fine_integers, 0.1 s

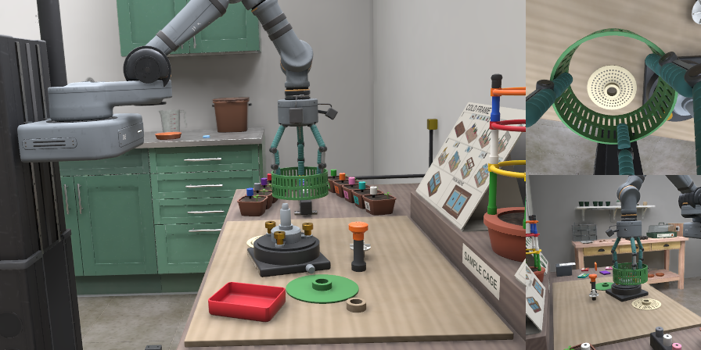R 548 158 179, 0 0 -100, 81 -58 0, 109. Base. Camera 514 -1223 439, -4 98 -18, 100 4 -4
54755,15780,17899,27935,14326,-48,10907,0,0,0

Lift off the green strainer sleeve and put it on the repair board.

55869,20390,14899,28051,14078,87,10928,-1,-10,0
